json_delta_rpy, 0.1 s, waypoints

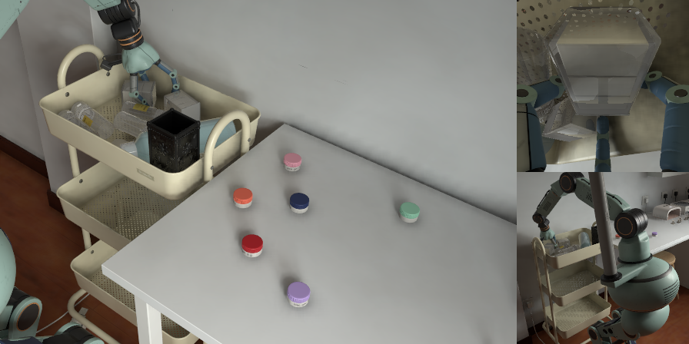R 609 49 -4, 17 -30 -94, 99 4 16, 78, tips 0 -47 146, 40 23 146, -40 23 146. Base. Camera -433 -831 821, 69 37 -62, 52 -85 6

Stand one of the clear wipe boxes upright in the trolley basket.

{"arm": {"position": {"x": -0.1, "y": 0.0, "z": 0.1}, "rotation": {"roll": 0.0, "pitch": 0.1, "yaw": 0.7}, "grip": 0.48, "thumb": {"thumb_x": 0.0, "thumb_y": 2.9, "thumb_z": 0.0}, "index": {"index_x": -3.5, "index_y": -2.0, "index_z": 0.0}, "middle": {"middle_x": 3.5, "middle_y": -2.0, "middle_z": 0.0}}, "base": {"forward": -0.7, "left": 0.1, "turn_left": 0.0}}
